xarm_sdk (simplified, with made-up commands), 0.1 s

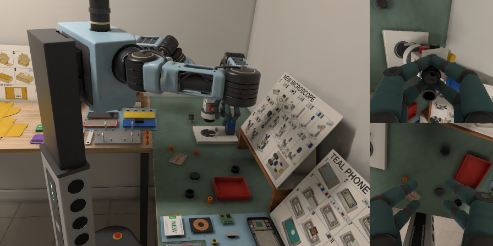R 433 -238 1022, -1 0 -100, -25 -97 0, 38, tips 19 -27 131, 19 27 131, -19 27 131, -19 -27 131. L 517 28 1064, 61 -28 -74, 68 -31 67, 0, tips 19 6 130, 19 -7 130, -19 -9 130, -19 6 130. Base. Camera -352 -959 1530, 56 69 -46, 79 -60 7
right.set_servo_cartesian([433.0, -237.9, 1022.3, 179.9, 0.4, -14.6])
right.set_gripper_position(290)
right.move_thumb(18.6, -27.2, 130.9)
right.move_index(18.6, 27.2, 131.1)
right.move_middle(-18.6, 27.1, 130.9)
right.move_ring(-18.6, -26.8, 131.3)
left.set_servo_cartesian([517.0, 28.0, 1064.5, 138.1, 0.0, 65.1])
left.set_gripper_position(0)
left.move_thumb(19.2, 6.3, 129.8)
left.move_index(18.6, -6.7, 130.2)
left.move_middle(-18.6, -8.5, 129.8)
left.move_ring(-18.6, 6.5, 129.8)
base.move(0.0, 0.0, 0.0)

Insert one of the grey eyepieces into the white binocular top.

right.set_servo_cartesian([432.9, -238.1, 1022.3, 180.0, 0.5, -14.6])
right.set_gripper_position(286)
right.move_middle(-18.6, 27.0, 130.9)
left.set_servo_cartesian([516.8, 27.6, 1064.3, 138.1, -0.1, 65.1])
left.set_gripper_position(136)
left.move_thumb(18.2, 18.3, 130.8)
left.move_index(18.6, -17.7, 131.2)
left.move_middle(-18.6, -17.5, 130.9)
left.move_ring(-18.6, 17.5, 130.8)
